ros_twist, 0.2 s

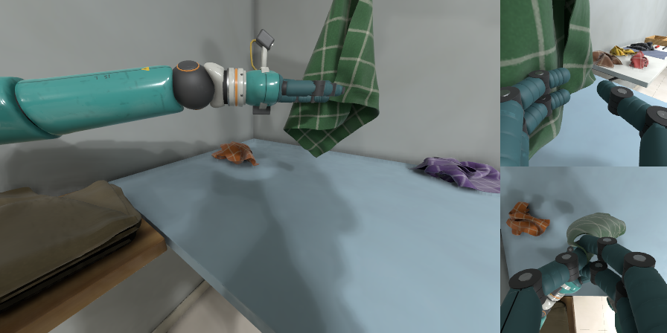R 561 -86 404, 35 -2 -94, -47 -87 -16, 0, tips 0 -1 143, 12 4 148, -12 -5 144. L 538 -63 188, 24 -97 -2, -97 -24 0, 26, tips 0 22 146, 12 -21 147, -12 -21 147. Base. Head 10 22. Camera 193 16 174, 91 16 -38, 17 -98 0

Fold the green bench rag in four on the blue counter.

right_twist: {linear: {x: 0.000, y: 0.000, z: 0.000}, angular: {x: 0.00, y: 0.00, z: 0.00}}
right_gripper: {position: 0.000}
right_thumb: {thumb_x: 0.000, thumb_y: 0.000, thumb_z: 0.000}
right_index: {index_x: 0.000, index_y: 0.000, index_z: 0.000}
right_middle: {middle_x: 0.000, middle_y: 0.000, middle_z: 0.000}
left_twist: {linear: {x: 0.000, y: 0.000, z: 0.000}, angular: {x: 0.00, y: 0.00, z: 0.00}}
left_gripper: {position: 0.026}
left_thumb: {thumb_x: 0.000, thumb_y: 0.000, thumb_z: 0.000}
left_index: {index_x: 0.000, index_y: 0.000, index_z: 0.000}
left_middle: {middle_x: 0.000, middle_y: 0.000, middle_z: 0.000}
cmd_vel: {linear: {x: 0.000, y: 0.000}, angular: {z: 0.00}}
head: {pan: 0.00, tilt: 0.00}
